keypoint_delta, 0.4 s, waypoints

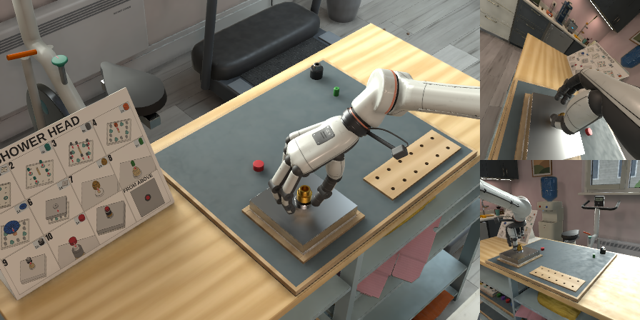R 136 1050 969, -13 99 -3, -95 -13 -29, 40, tips 22 38 176, 33 100 178, 9 99 178, -14 57 93, -31 56 84. Base. Camera 2008, 0 69 72, 100 0 0

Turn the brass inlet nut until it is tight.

R489501529504500501495499498t499496500m500500500r500499500l500500499 B500500500
